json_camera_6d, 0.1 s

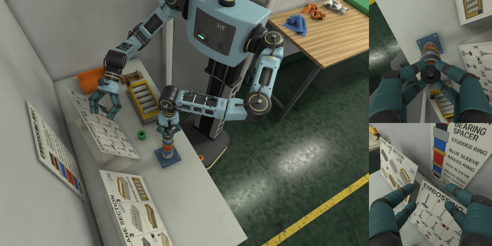R -329 -41 918, -25 97 1, -96 -25 9, 51, tips 19 -34 131, 19 34 131, -19 34 131, -19 -34 131. L -72 30 1005, -8 55 83, -99 6 -13, 12, tips 19 14 130, 19 -14 130, -19 -14 130, -19 14 130. Base. Camera 1893, 7 -55 -83
{"right": {"position": [-0.329, -0.041, 0.918], "rotation": [-0.089, -0.009, -0.996, -0.963, -0.254, 0.088], "gripper": 0.051, "thumb": [0.019, -0.034, 0.131], "index": [0.019, 0.034, 0.131], "middle": [-0.019, 0.034, 0.131], "ring": [-0.019, -0.034, 0.131]}, "left": {"position": [-0.072, 0.030, 1.005], "rotation": [0.120, 0.833, -0.541, -0.990, 0.059, -0.129], "gripper": 0.012, "thumb": [0.019, 0.014, 0.130], "index": [0.019, -0.014, 0.130], "middle": [-0.019, -0.014, 0.130], "ring": [-0.019, 0.014, 0.130]}, "base": [0.000, 0.000, 0.000]}

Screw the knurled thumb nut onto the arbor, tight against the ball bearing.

{"right": {"position": [-0.329, -0.041, 0.918], "rotation": [-0.088, -0.008, -0.996, -0.963, -0.255, 0.088], "gripper": 0.052, "thumb": [0.019, -0.034, 0.131], "index": [0.019, 0.034, 0.131], "middle": [-0.019, 0.033, 0.131], "ring": [-0.019, -0.034, 0.131]}, "left": {"position": [-0.072, 0.029, 1.005], "rotation": [0.129, 0.833, -0.539, -0.989, 0.067, -0.133], "gripper": 0.000, "thumb": [0.019, 0.014, 0.130], "index": [0.019, -0.011, 0.129], "middle": [-0.019, -0.011, 0.129], "ring": [-0.019, 0.011, 0.129]}, "base": [0.000, 0.000, 0.000]}
